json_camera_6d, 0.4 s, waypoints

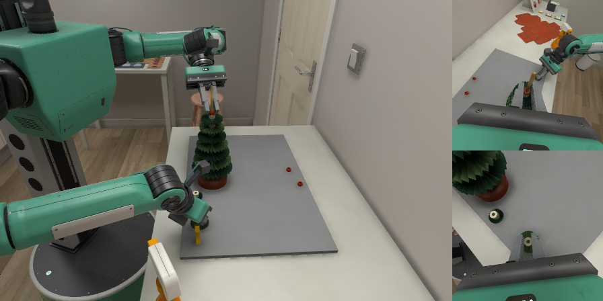R -68 173 748, 27 47 84, 84 31 -45, 17. L -40 -116 781, 20 95 -26, -96 13 -25, 16. Base. Camera 591, 2 -84 -55
{"right": {"position": [-0.068, 0.173, 0.748], "rotation": [0.475, -0.823, 0.310, 0.836, 0.313, -0.450], "gripper": 0.017}, "left": {"position": [-0.040, -0.116, 0.781], "rotation": [0.203, -0.297, -0.933, -0.959, 0.133, -0.251], "gripper": 0.016}, "base": [0.000, 0.000, 0.000]}

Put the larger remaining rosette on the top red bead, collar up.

{"right": {"position": [-0.069, 0.172, 0.748], "rotation": [0.476, -0.823, 0.310, 0.836, 0.314, -0.450], "gripper": 0.016}, "left": {"position": [-0.040, -0.116, 0.781], "rotation": [0.204, -0.295, -0.933, -0.959, 0.133, -0.252], "gripper": 0.031}, "base": [0.000, 0.000, 0.000]}
